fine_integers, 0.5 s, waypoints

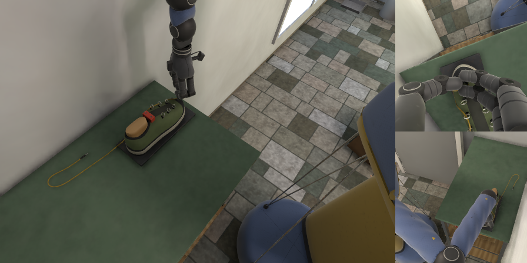R 636 -398 98, 3 6 -100, -48 88 4, 0, tips 0 -9 157, 15 6 159, -15 6 159. Base. Camera 585 218 792, -2 -54 -84, -100 -4 5
63588,-39754,9772,-7593,30024,849,0,0,-939,15744,1517,616,15908,-1517,568,15917,0,0,0

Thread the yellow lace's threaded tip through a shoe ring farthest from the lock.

63158,-40195,9772,-10928,29392,96,0,0,-853,15712,1517,518,15872,-1517,510,15882,2,2,1
